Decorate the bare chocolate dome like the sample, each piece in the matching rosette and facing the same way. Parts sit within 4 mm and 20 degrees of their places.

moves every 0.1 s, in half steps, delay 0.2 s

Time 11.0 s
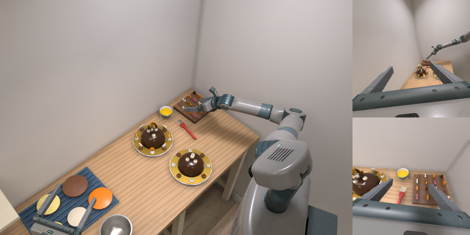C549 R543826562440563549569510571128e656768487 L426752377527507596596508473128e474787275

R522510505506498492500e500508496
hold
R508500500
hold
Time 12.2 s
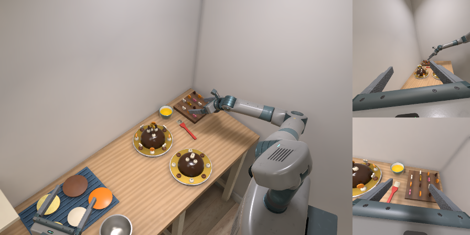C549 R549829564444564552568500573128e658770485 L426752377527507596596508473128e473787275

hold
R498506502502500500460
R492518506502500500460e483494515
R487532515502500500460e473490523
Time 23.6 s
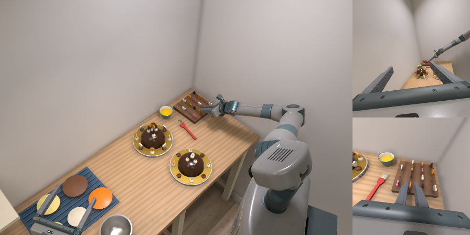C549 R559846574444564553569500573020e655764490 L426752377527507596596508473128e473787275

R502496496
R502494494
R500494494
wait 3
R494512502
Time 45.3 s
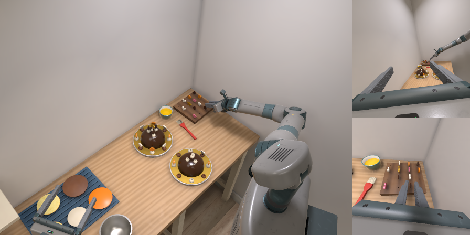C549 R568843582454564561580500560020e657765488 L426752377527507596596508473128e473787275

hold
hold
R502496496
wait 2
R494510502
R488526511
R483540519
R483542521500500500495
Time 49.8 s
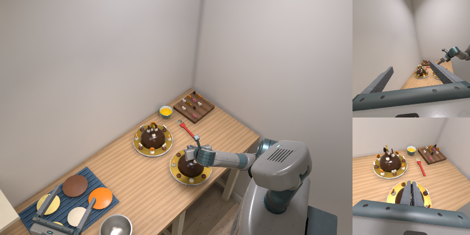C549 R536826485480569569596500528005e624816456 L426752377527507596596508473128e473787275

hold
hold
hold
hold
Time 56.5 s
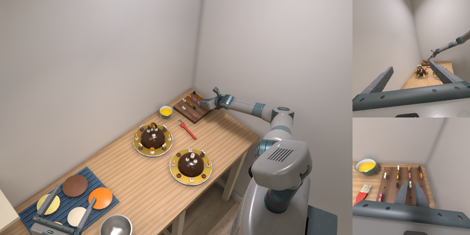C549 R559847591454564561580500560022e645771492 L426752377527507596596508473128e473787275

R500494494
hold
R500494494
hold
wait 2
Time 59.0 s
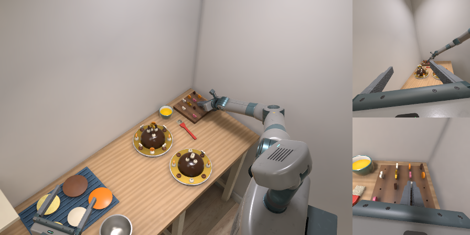C549 R556855595454564561580500560005e635772495 L426752377527507596596508473128e473787275

R489402479e538452506
R478396457
R463394432500498500500
R456396412
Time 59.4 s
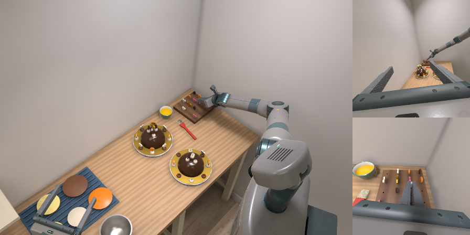C549 R556847595454564561580500560005e640765497 L426752377527507596596508473128e473787275

R451404396502496500500e539486486
R450414384500496500500e535500482
R450426374500494500500e529512481
R452434368e521518481
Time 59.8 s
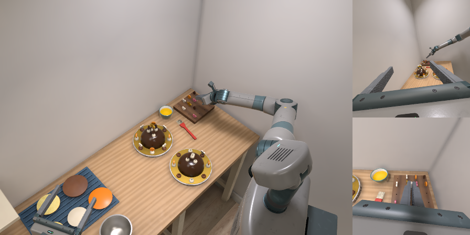C549 R549830583454565561580500560005e647760495 L426752377527507596596508473128e474787275

R453446364500494500500e515522481
R455454360
R457466356500494500500
R459472354500494500500
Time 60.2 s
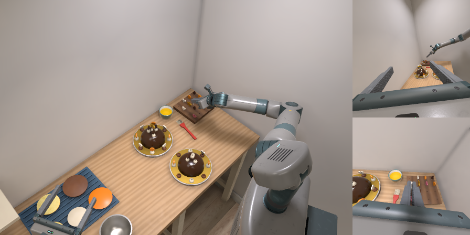C549 R541819564453565560578500562005e652763492 L426752377527507596596508473128e473787275

R461482352500494500500e489538488
R463490350500494500500
R465496350500494502500
R467504349498494500500e469560483
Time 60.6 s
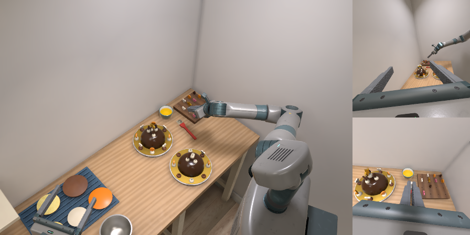C549 R535815542451565559577499564005e652767490 L426752377527507596596508473128e474787275

R471512349498494500500
R471518351498494500500
R473526351500494500500e456590460
R475534353500494500500e453600446
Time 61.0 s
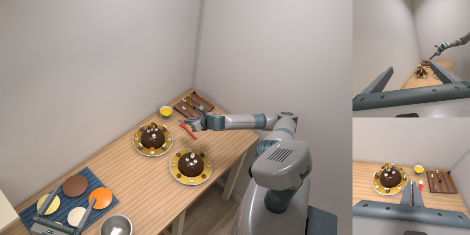C549 R530816519450565557575500566005e648776487 L426752377527507596596508473128e473787275

R477542353500494500500e455606434
R479550355498494500500e458606424
R483558361498494500500
R486568365
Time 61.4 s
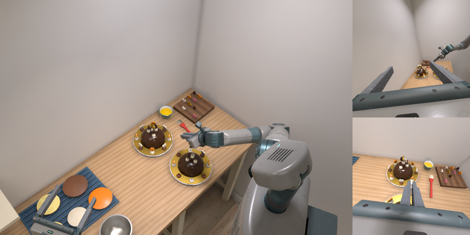C549 R526820499448565556573499568005e642790480 L426752377527507596596508473128e473787275

R488578374500494500500
R491584386
R494586408e502556416
R497580430e507542430
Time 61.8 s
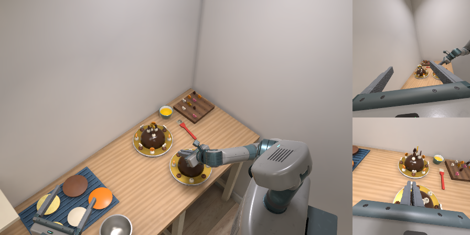C549 R523831476447565554571500570005e637805466 L426752377527507596596508473128e473787275

R500564456e508526452
R501548476e507514472
Re505506488
R502514496
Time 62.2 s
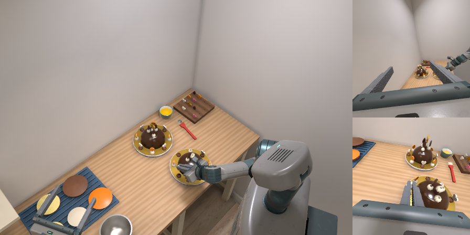C549 R522843464446565554570499571005e638812455 L426752377527507596596508473128e474787275

hold
hold
hold
hold
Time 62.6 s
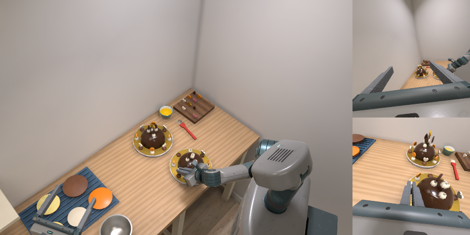C549 R522847462446565553570499571005e639813453 L426752377527507596596508473128e474787275

R502498500
R504498502
R504500504
hold
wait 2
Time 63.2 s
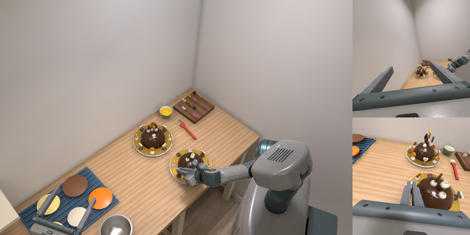C549 R522847463446565553570499571005e639813453 L426752377527507596596508473128e474787275

hold
R502500500
R502506500
R502510500
R502514498
R502514498
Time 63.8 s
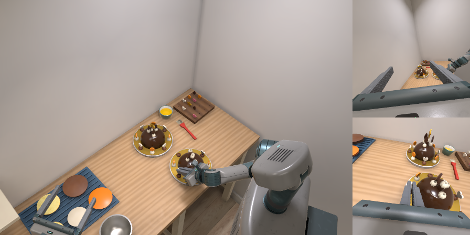C549 R522848463446565553570499571005e639813453 L426752377527507596596508473128e474787275

R502514498
R502514500
R502514500
R502514500
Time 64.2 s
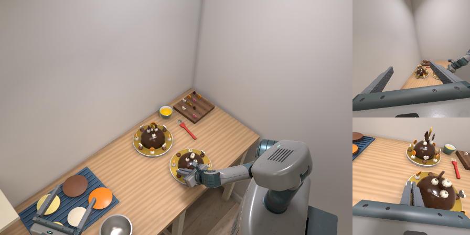C549 R522850463446565554570499571005e639813452 L426752377527507596596508473128e474787275

hold
hold
hold
hold
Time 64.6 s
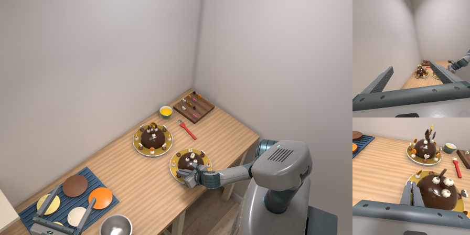C549 R522852463446565553570500571005e640813452 L426752377527507596596508473128e474787275

R502500498500498500515
hold
hold
hold
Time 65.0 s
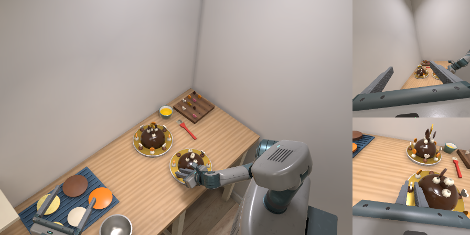C549 R522853463446565553570500572020e640813452 L426752377527507596596508473128e474787275

R502496500
R502484500
R502466502
R500436506
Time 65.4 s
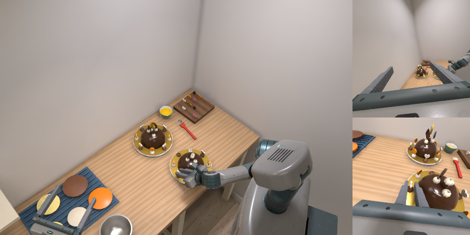C549 R522853463446565553569500572020e640812452 L426752377527507596596508473128e474787275

R499408514e477494529
R494392538
R491390565
R489404595
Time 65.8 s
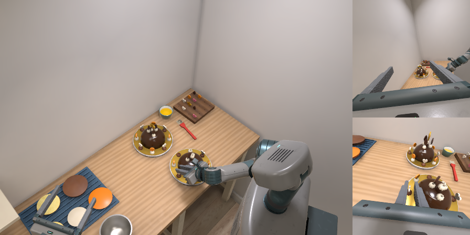C549 R522845464445565553569500572020e639812455 L426752377527507596596508473128e474787275

R487420615
R488436627e499424596
R490448635e506418590
R493458639e514414581
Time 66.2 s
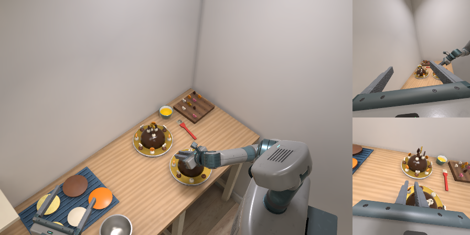C549 R520829478446565553569500572020e635805467 L426752377527507596596508473128e473787275

R495466642e518412573
R499476644e521414565
R503482646500500500500e521416557
R507490646e518422549
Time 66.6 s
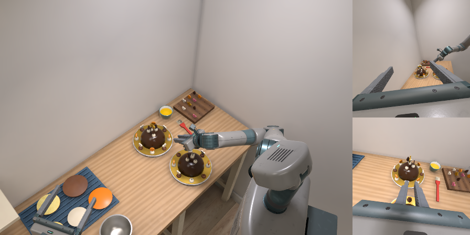C549 R518823500446565553569500572020e637792481 L426752377527507596596508473128e473787275

R509492646e514426543
R513500644e512434537
R517504643e508438534
R521510643500498500500e503444530
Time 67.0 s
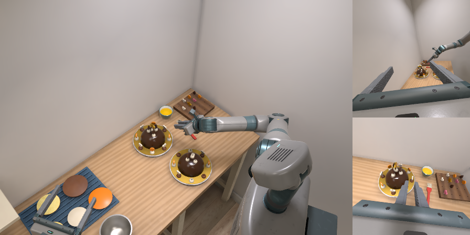C549 R519822522446566552569500572020e640779489 L426752377527507596596508473128e474787275

R525516643
R531524641
R537530636
R542538632e485472519
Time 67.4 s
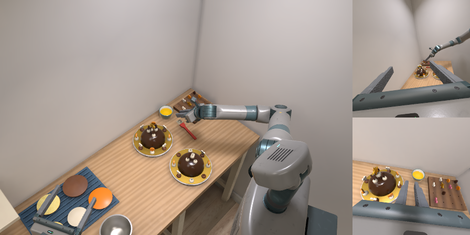C549 R521824545445566551568500573020e642769494 L426752377527507596596508473128e474787275

R548548626e483482515
R551558614e477496511
R553568600e472504509
R544570578e468516506
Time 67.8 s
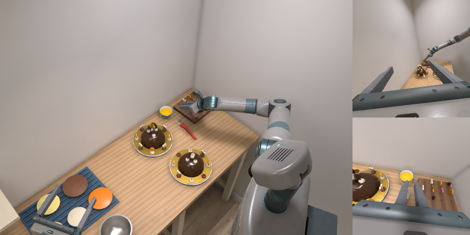C549 R526830563445566551568500573020e640763497 L426752377527507596596508473128e474787275

R531568559e466526502
R516556537e466530500
R505540522e470528497
Re480520497
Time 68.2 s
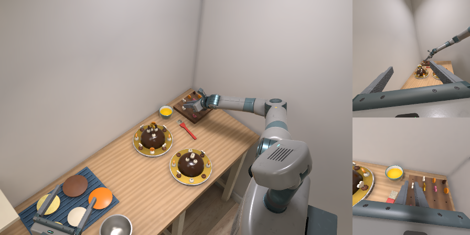C549 R533842578445566551568500573020e636764499 L426752377527507596596508473128e474787275

hold
R502502498
hold
hold
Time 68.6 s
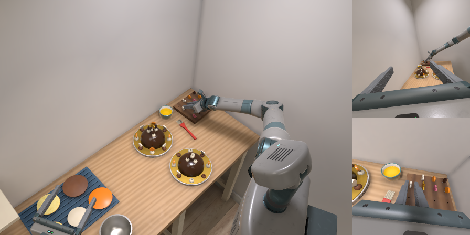C549 R533846580445566552568500573020e633767498 L426752377527507596596508473128e474787275

hold
hold
hold
R502494494
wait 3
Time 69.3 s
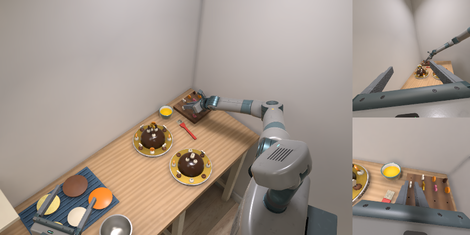C549 R533847580445566552568500573020e633767498 L426752377527507596596508473128e474787275

hold
R494512502
R486528509
R481542515
R479544517500500500494e444520505
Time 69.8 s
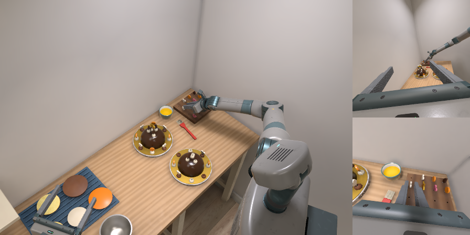C549 R533846580445566552568500573020e633768498 L426752377527507596596508473128e474787275

R483536513e450510508
R488522509e462502510
hold
R500502500
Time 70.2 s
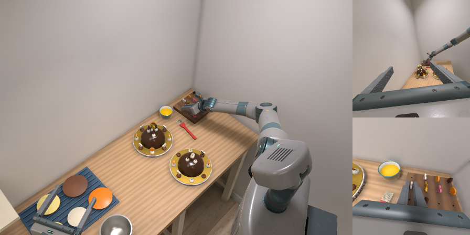C549 R530854583445566551568500573014e626771499 L426752377527507596596508473128e474787275

hold
R502498498500500500492
hold
hold
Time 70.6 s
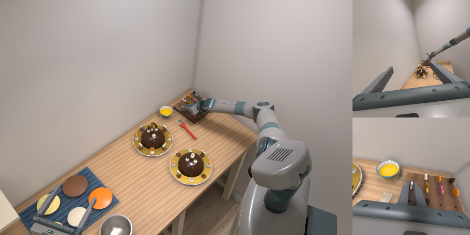C549 R529855583445566552568500573014e624771499 L426752377527507596596508473128e473787275

hold
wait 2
R502482496
R502464496
R502428494500498500500
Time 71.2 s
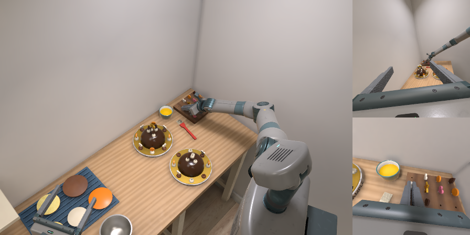C549 R529855584445566551568500573005e623771499 L426752377527507596596508473128e473787275

R503400488500494500500
R508386464500482500500
R515386435500472500500
R521404403500460500500
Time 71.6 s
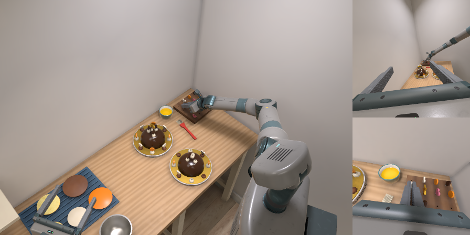C549 R529848583445566551568500573005e627765501 L426752377527507596596508473128e473787275

R525426385500456500500
R521452397500462500500
R516474421498472500500
R511486445498482502500
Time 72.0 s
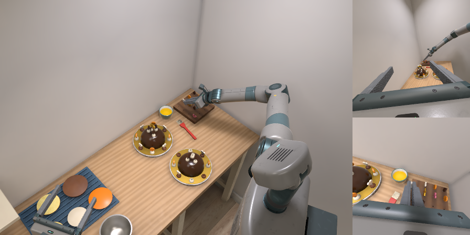C549 R532832573437565542555499584005e635742505 L426752377527507596596508473128e473787275

R506492458498488502500
R506494464498490500500
R506492468500490500500
R511490469500492500500
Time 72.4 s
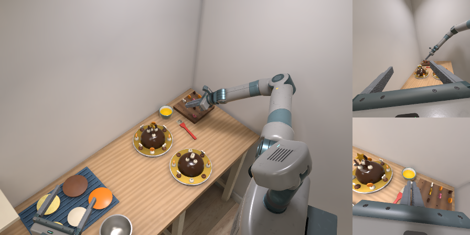C549 R533829564432565534544500590005e636731507 L426752377527507596596508473128e473787275

R511492469500492500500
R511492469500492500500
R509492472500492500500e506488498 Le498498506
R509492472500492500500e506488498
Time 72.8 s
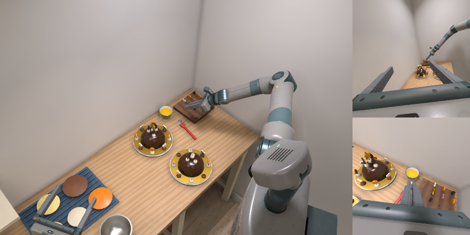C549 R534829560431566529539500592005e636728507 L426752377527507596596508473128e473787275

R509492470500492500500e508492498 Le496500506
R510492463500490500500
R517490433502478500500
R523490399500466500500
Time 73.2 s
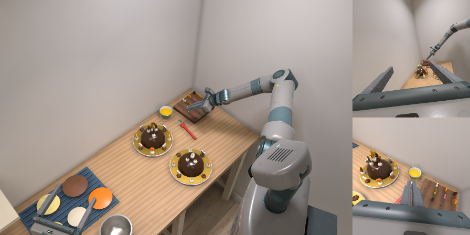C549 R535828557430566526535500594005e636725507 L426752377527507596596508473128e473787275

R530492368500456500500
R533494354500450502500
R535500346500448502500
R535504346500446500500
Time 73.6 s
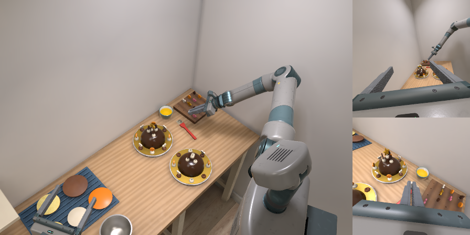C549 R537827545427566516522500598005e637719506 L426752377527507596596508473128e473788275

R535508346498446500500
R535512348498444500500
R535516348498446500500
R535518350500446500500
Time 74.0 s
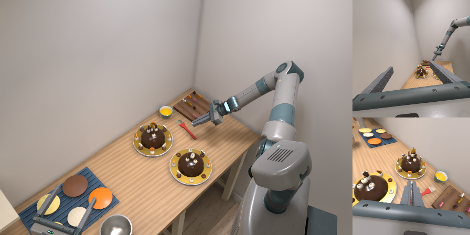C549 R541827526424566499498499600005e638713506 L426752377527507596596508473128e473788275

R535522350500446500500
R537526352500446500500
R535532354498446500500
R535536356498446500500
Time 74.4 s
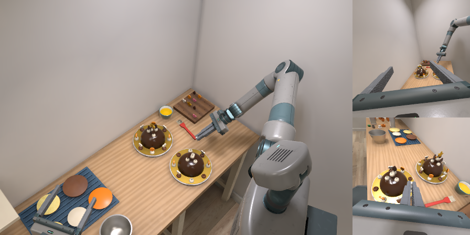C549 R547831500429566475467500594005e637713506 L426752377527507596596508473128e473788275

R533544360500448500500
R534548366500454500500
R529550385500464500500
R526550407500476500500
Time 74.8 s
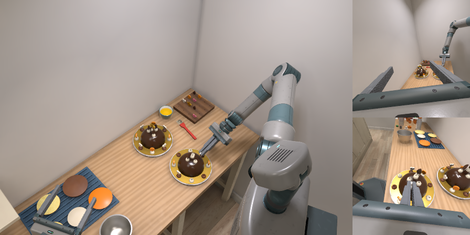C549 R551835481437565458444500583005e636718507 L426752377527507596596508473128e473788275

R517544435500486500500
R512534461
R507522480
hold
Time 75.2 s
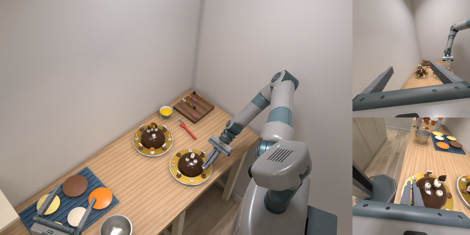C549 R555844464446565447430500571005e637729506 L426752377527507596596508473128e473787275

hold
hold
hold
hold
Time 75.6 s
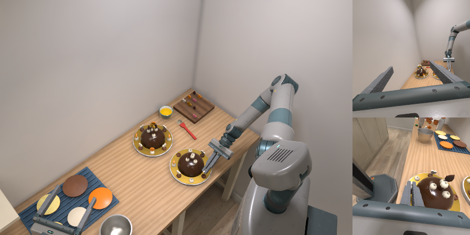C549 R556848461447565446429500570005e638733506 L426752377527507596596508473128e473787275

R502502498
R502506498
R502510498
R502512498
R502514498
R502514496
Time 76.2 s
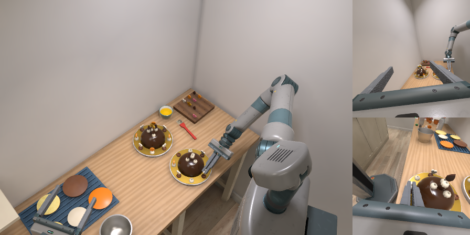C549 R556849461447565446428500570005e638734506 L426752377527507596596508473128e473788275

R502514496
R502514498
R504510498
R504506498
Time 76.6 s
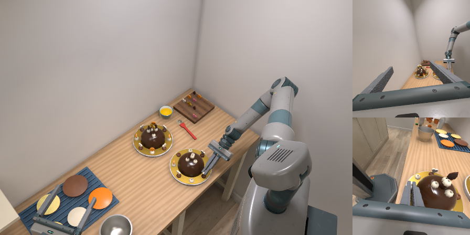C549 R556851461447565446429500570005e639737505 L426752377527507596596508473128e473788275

hold
hold
hold
R502498498500500500515
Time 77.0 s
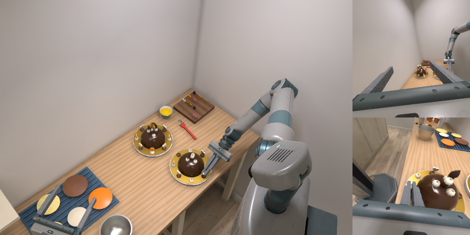C549 R556853461447565446429500570005e640738505 L426752377527507596596508473128e473787275

hold
hold
hold
hold
